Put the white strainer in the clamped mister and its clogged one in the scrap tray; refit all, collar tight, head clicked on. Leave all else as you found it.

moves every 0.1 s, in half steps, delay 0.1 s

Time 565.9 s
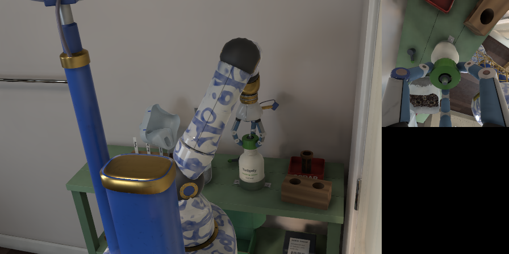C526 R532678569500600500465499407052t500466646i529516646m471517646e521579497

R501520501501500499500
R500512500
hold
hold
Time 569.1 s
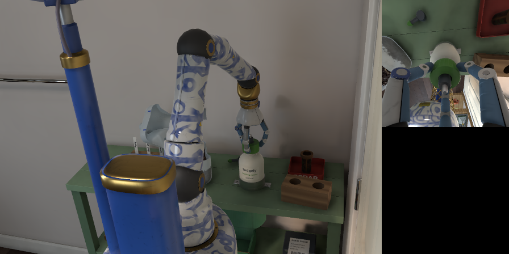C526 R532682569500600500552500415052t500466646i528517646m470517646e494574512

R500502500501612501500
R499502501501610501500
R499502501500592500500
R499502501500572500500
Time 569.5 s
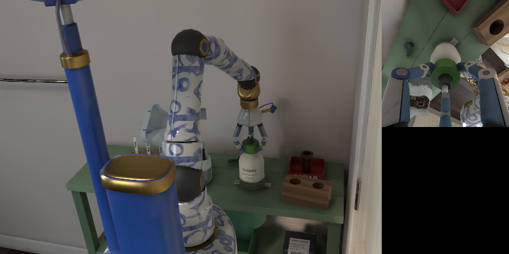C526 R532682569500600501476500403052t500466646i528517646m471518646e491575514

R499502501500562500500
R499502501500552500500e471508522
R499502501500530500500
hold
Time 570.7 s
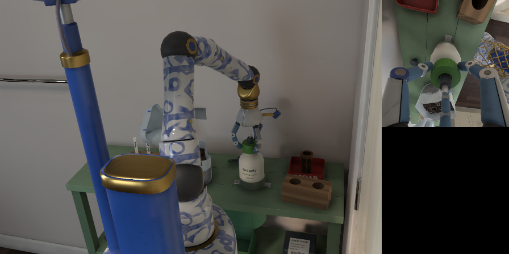C526 R532682569500600501440500420056t500463646i531518646m469519646e483577519

R500500500500412500500t500495500i506503500m496502500
R503500500500394500500t500497500
R500500500500390500500i502501500m498501500
R500498500500388500500
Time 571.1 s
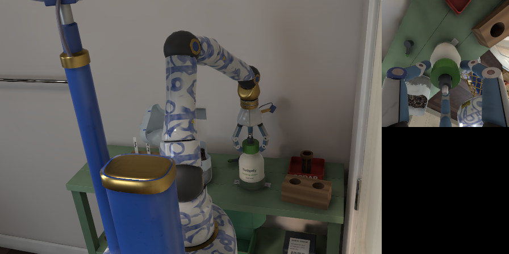C526 R532682569500600500499500400066t500459646i536521646m465521646e485576518

R500498500501388499500
R500500500501390499500t500499500
R500500500500390500500
R500500500500390500500
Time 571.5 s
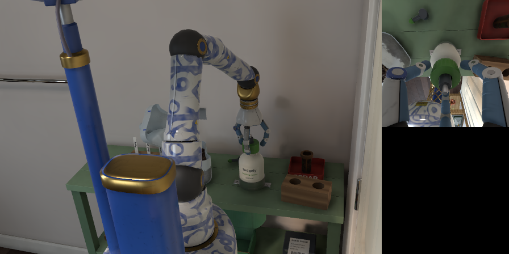C526 R532682569500600500573500431067t500459646i536521646m465521646e489575515

R500500500500390500500
R500498500500390500500
R500498500500390500500
R501500499500390500500
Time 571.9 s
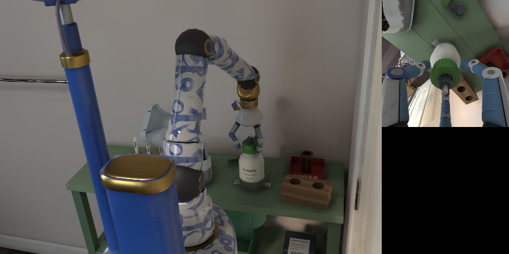C526 R532682569500600500600500506067t500458646i536521646m465521646e493575513

R500500500500388500500
R500500500500390500500
R500500500500390500500
R500500500500390500500
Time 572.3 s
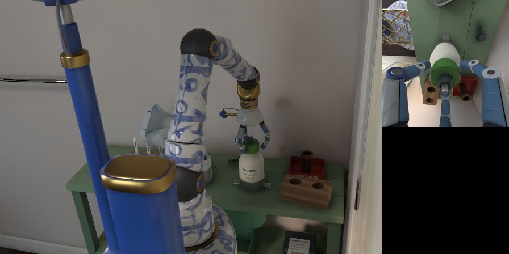C526 R532682569500600500564500577067t500458646i536521646m465521646e497574511

R500500500500388500500
R500500500500390500500
R500500500500390500500
R501500499500390497500
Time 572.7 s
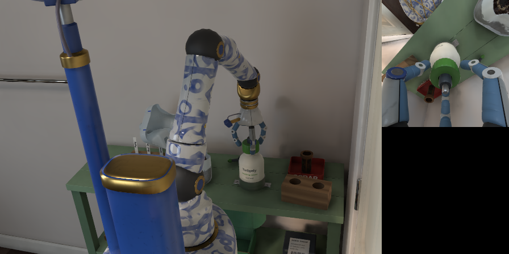C526 R532682569499600500477500597067t500458646i536521646m465521646e501574509

R501500499500390497500
R500500500500388500500
R500500500499390501500
R500500500500390500500
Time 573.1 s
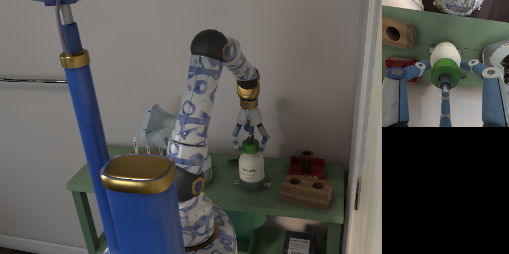C526 R532682569500600500413500549067t500458646i536521646m465521646e504575507

R500500500500390500500
R500500500500390500500
R500498500500388500500
R500498500501388499500e525504485
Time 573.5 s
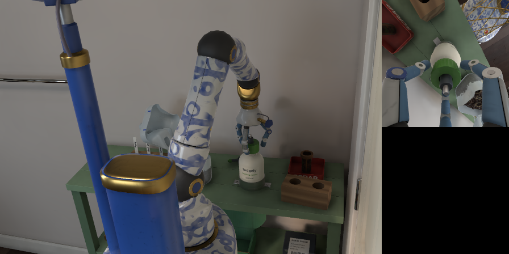C526 R532682569499600500402499480067t500458646i536521646m465521646e507575505

R500500500501390499500
R500500500500390500500
R500500500499396499500e535510486
R500500500500436500500
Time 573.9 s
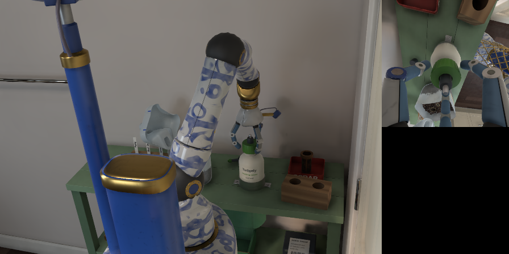C526 R532682569500600500448500415067t500458646i536521646m465521646e513576502

R501500499500478500500
R500500500500496500500
hold
R500500500
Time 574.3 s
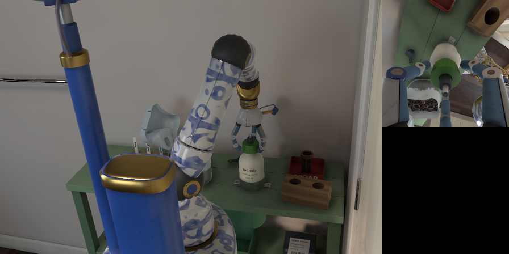C526 R532682569500600500465500406067t500458646i536521646m465521646e516577501

Rt500502500i498499500m502498500
Rt500508500i493496500m503497500
R500500500500502500500t500509500i495497500m504497500e510504495
Rt500504500m504498500e514506494
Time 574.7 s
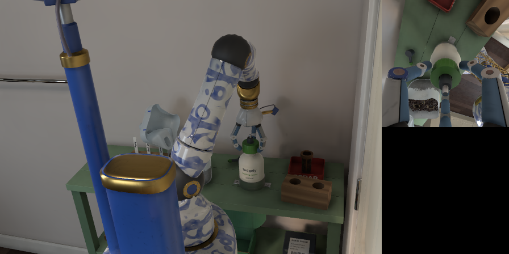C526 R532682569500600500465500406059t500463646i532519646m466519646e516577501

R500500500500502500500i496498500m504498500
R500500500500504500500t500499500m501500500
R500500500500514500500t500510498i489494497m511494497
R500500500500550500500t500520493i477487490m523487490
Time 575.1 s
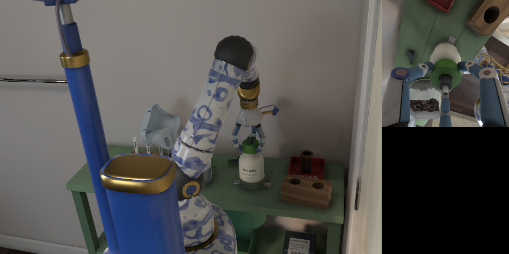C526 R532682569500600500462500407055t500465646i530517646m469518646e518578500

R500500500500588500500t500527489i468482483m532481483
R499500499500606500500
R499498499501610501500t500524490i469483484m530482485
R500498500501610501500
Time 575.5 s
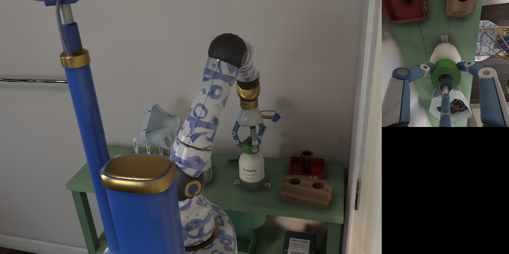C526 R532682569500600500415500448051t500468646i529516646m471517646e514577502

R500498500500610500500i469484484
R500498500500610500500
R499498501500612500500
R499498501500612500500
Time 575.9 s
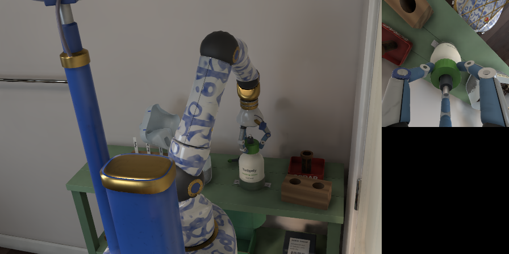C526 R532683569500600500404500527051t500468646i529516646m471518646e509575504

R499498501501610501500
R499498501501610501500
R501498501500610500500
R500498503500612500500
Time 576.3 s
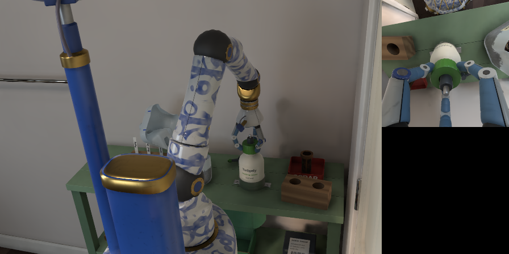C526 R532683569500600500463500593051t500468646i530516646m471518646e504575507

R500498503500612500500
R501498501500612500500i468485484
R501498501501610499500
R501498501501610499500
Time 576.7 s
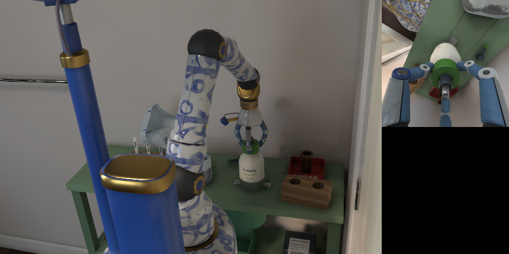C526 R532683569500600500534500594051t500468646i529516646m471517646e501574509

R501498501501610501500
R501498501501610501500
R501498501500612500500
R501498501500612500500
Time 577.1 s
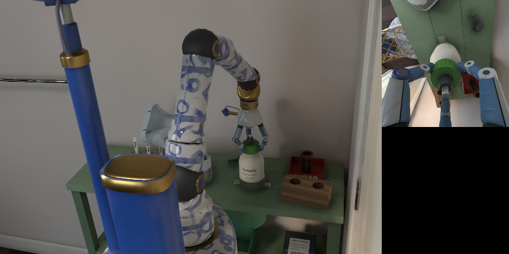C526 R532683569499600500592500540051t500468646i529516646m470517646e498574511

R503498500500610500500
R501498499500610500500
R501498499500612500500
R501498499500612500500
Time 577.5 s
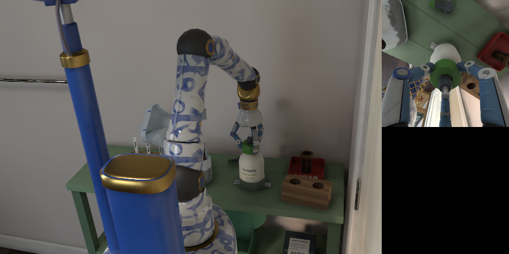C526 R532683569500600500592501460051t500468646i529516646m470517646e494575513

R501498499500610500500
R500498500500610500500
R500498500500610500500i469485484m531483484
R499498499500612500500
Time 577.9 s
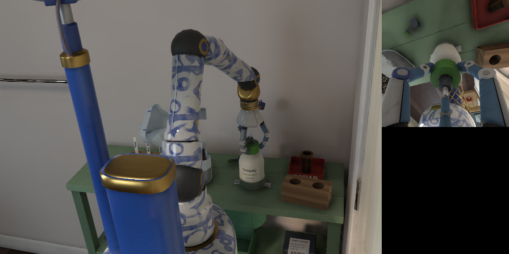C526 R532683569500600500533500406051t500468646i529516646m470517646e490575515

R499498499500610500500
R499498499499610501500
R499498499499604501500
R499498499500566500500
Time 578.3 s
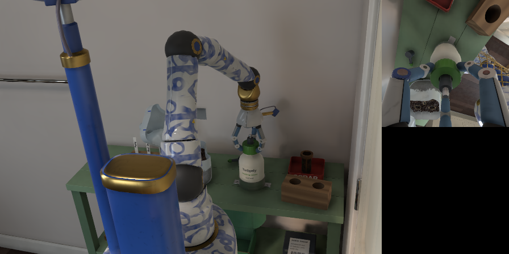C526 R533683569500600500454500411051t500468646i529516646m471517646e486576518

hold
hold
hold
Rt500513496i483492494m517491494e493502505
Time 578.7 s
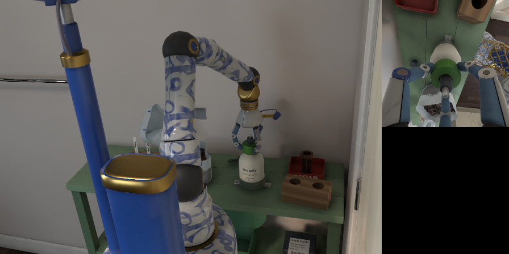C526 R533683569500600500437500422051t500468646i529516646m471517646e484577519

Rt500501500i499500500m501500500
Rt500499500i501500500m499500500e490502505
R499498499500496500500t500499500i501501500m499501500
R499498501500494500500t500499500i501501500m499501500
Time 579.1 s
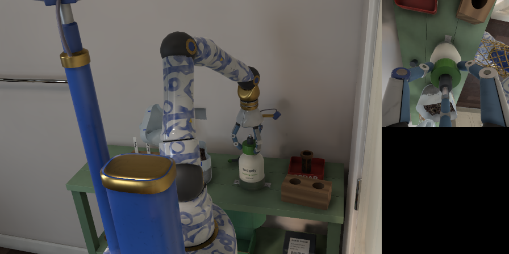C526 R532683569500600500438500422055t500465646i531517646m469518646e483577520

R500500500500488500500t500498500i501501500m498501500
R500500500500452500500t500494500i504503500m496502500
R500500500500412500500
R501498499500394500500
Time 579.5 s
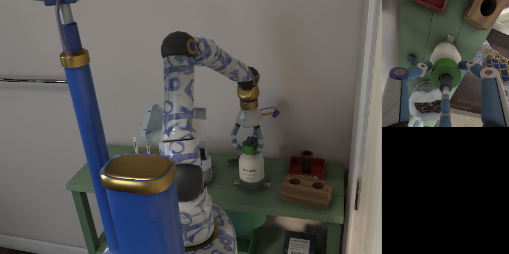C526 R532683569500600500460500408062t500461646i534519646m466520646e483577520

R501498499500390500500
R500500500500388500500
R500500500500390500500
R500498500501390499500
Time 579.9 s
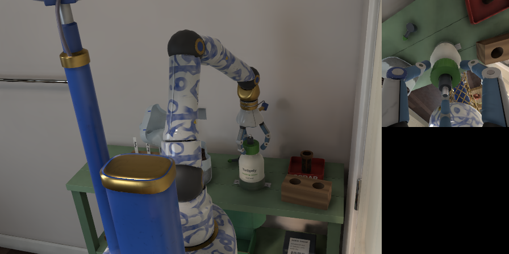C526 R532683569500600500540500408066t500459646i536520646m465520646e488576517

R500498500501390499500
R500500500500390500500
R500500500500390500500
R500500500500388500500
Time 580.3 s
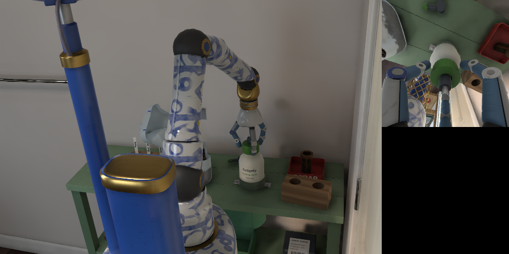C526 R532683569500600500597500476066t500459646i536520646m465520646e493575514

R500500500500390500500
R500500500500390500500
R501498499500388500500
R501498499499390499500
